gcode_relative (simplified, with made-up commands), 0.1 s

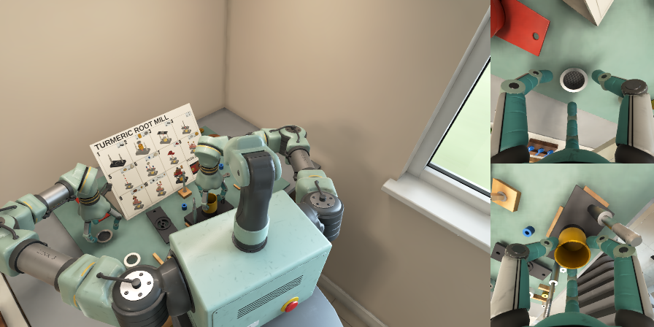R 441 -106 101, 0 0 -100, -96 -29 0, 49, tips 0 -32 146, 28 16 146, -29 16 146. L 518 259 62, 0 0 -100, -25 -97 0, 69, tips 0 43 147, 36 -21 146, -36 -21 146. Base. Camera -275 223 986, 62 -41 -67, -50 -86 6

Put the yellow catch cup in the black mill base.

T1 G91 G1 X-0.2 Y0.2 Z-4.6 A0.0 B0.0 C0.0 S34.2
T2 G91 G1 X-0.7 Y-0.2 Z-7.7 A0.0 B0.0 C0.0 S69.3
